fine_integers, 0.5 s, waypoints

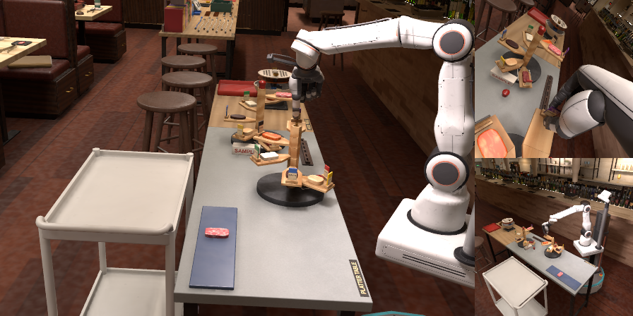R 590 -107 249, 2 -2 -100, 34 -94 3, 5, tips 21 48 177, 22 86 178, 9 62 105, -14 57 94, -30 55 85. Base. Camera -89 1497 789, 45 -80 -39, -86 -51 5
59037,-10731,24891,30706,5354,200,492,2109,4776,17699,2238,8597,17807,870,6199,10550,-1431,5748,9363,-3035,5533,8485,0,0,0

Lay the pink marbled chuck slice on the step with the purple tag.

59548,-5578,29262,30601,5481,175,2674,2103,3349,17699,2108,9958,17801,847,6214,10495,-1437,5755,9386,-2987,5537,8481,-24,10,0
